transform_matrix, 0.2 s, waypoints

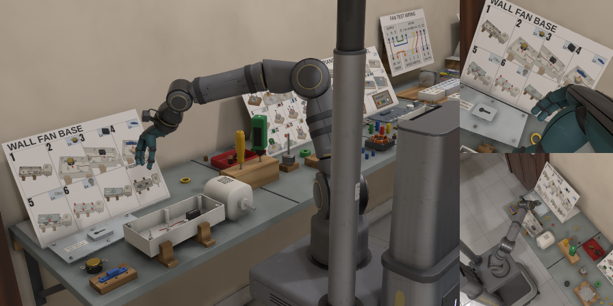R 524 208 212, -5 37 -93, 98 -17 -12, 50, tips 12 8 105, 18 70 106, 4 70 105. Base. Camera -542 859 703, 70 -62 -36, -68 -73 -5
matrix: 0.199 0.979 -0.051 0.524 0.913 -0.166 0.371 0.208 0.355 -0.120 -0.927 0.212; gripper: 0.050; thumb: 0.012 0.008 0.105; index: 0.018 0.070 0.106; middle: 0.004 0.070 0.105
base: 0.000 0.000 0.000

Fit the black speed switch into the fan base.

matrix: 0.261 0.957 -0.123 0.538 0.911 -0.203 0.358 0.243 0.318 -0.205 -0.926 0.181; thumb: 0.013 0.008 0.105; index: 0.018 0.071 0.106
